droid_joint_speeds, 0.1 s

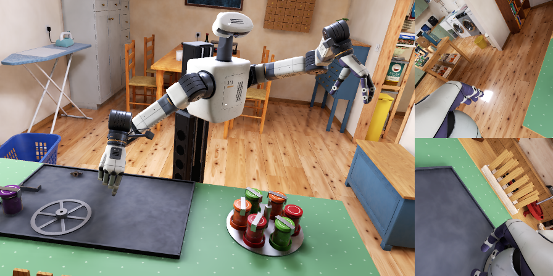R joints -40 31 79 118 49 -86 -4, 173 -673 90, -10 -13 -99, 78 -62 0, 18, tips 15 23 124, 15 70 125, 6 44 74, -10 40 66, -22 39 60. L joints 110 6 -71 65 68 -98 55, 629 -19 415, 0 0 -100, -100 0 0, 96, tips 15 12 123, 21 -106 124, 4 -106 125, -13 -107 122, -28 -104 102. Torso joints 616. Base. Camera 920 -1146 684, -57 71 -42, 75 65 9

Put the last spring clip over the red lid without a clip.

[-0.15, -0.19, 0.39, -0.37, 0.12, 0.18, -0.48, 0.80, 0.000, 0.000, 0.000, 0.000, 0.000, 0.000, 0.000, 0.000, 0.000, 0.000, 0.000, 0.000, 0.000, 0.000, 0.000, 0.00, 0.00, 0.00, 0.00, 0.00, 0.00, 0.00, 0.00, 0.000, 0.000, 0.000, 0.000, 0.000, 0.000, 0.000, 0.000, 0.000, 0.000, 0.000, 0.000, 0.000, 0.000, 0.000, 0.000, 0.000, 0.000, 0.00]
